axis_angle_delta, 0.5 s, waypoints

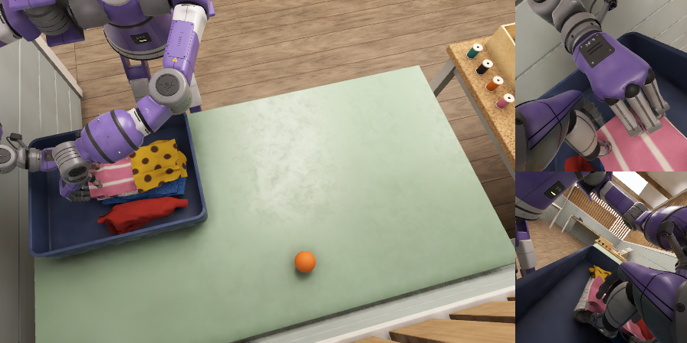R 363 -237 65, 0 35 -93, 0 93 35, 25, tips 15 26 124, 21 67 125, 4 67 125, -13 67 122. L 449 -237 65, 0 29 -96, 0 96 29, 25, tips 15 -27 124, 21 -67 125, 4 -67 125, -13 -67 122. Base. Camera 895 154 1040, -36 10 -93, 25 97 1

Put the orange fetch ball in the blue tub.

right position: 0.0 -2.6 2.7; rotation: -0.99 0.12 -0.01 2.8; gripper: 2.5; thumb: 0.0 0.0 0.0; index: 0.0 0.0 0.0; middle: 0.0 0.1 0.0; ring: 0.0 0.0 0.0
left position: 0.1 -2.5 2.6; rotation: -1.00 -0.04 0.01 2.9; gripper: 2.5; thumb: 0.0 0.0 0.0; index: 0.0 0.0 0.0; middle: 0.0 -0.1 0.0; ring: 0.0 0.0 0.0
base: 0.0 0.0 0.0
